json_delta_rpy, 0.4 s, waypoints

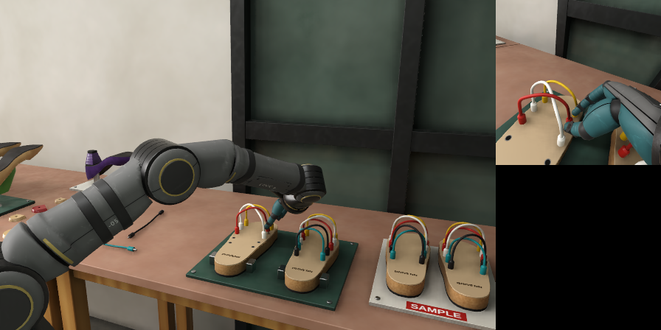R 626 -162 68, 1 56 -83, 100 2 3, 6, tips 13 25 105, 13 53 105, 6 36 62. Base. Camera -234 -469 454, 89 38 -26, 39 -92 -1

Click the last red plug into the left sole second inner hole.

{"arm": {"position": {"x": -2.4, "y": 5.0, "z": 3.0}, "rotation": {"roll": 0.0, "pitch": -0.1, "yaw": 0.0}, "grip": 0.00, "thumb": {"thumb_x": 0.0, "thumb_y": 6.0, "thumb_z": 0.0}, "index": {"index_x": 0.0, "index_y": -5.0, "index_z": 0.0}, "middle": {"middle_x": -0.1, "middle_y": 0.5, "middle_z": -0.6}}, "base": {"forward": -0.2, "left": -0.1, "turn_left": 0.0}}
